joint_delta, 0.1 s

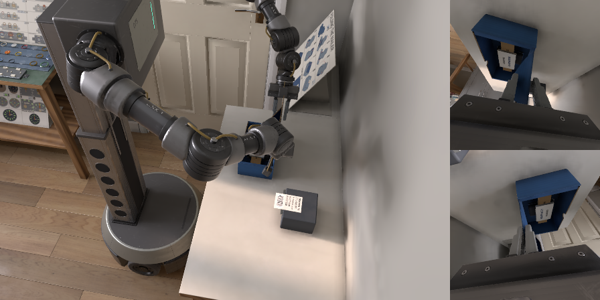R joints 74 28 -96 78 -47 12 50, 578 -102 142, 1 57 -82, -100 2 0, 4. L joints 84 22 -119 78 -28 20 62, 580 73 145, -2 -58 -82, 100 -3 -1, 29. Torso joints 869. Base. Camera 542 -981 1156, -10 64 -76, 99 16 0

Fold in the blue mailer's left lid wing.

R499501501502502499501496 L501518499516500495495515 B500500500
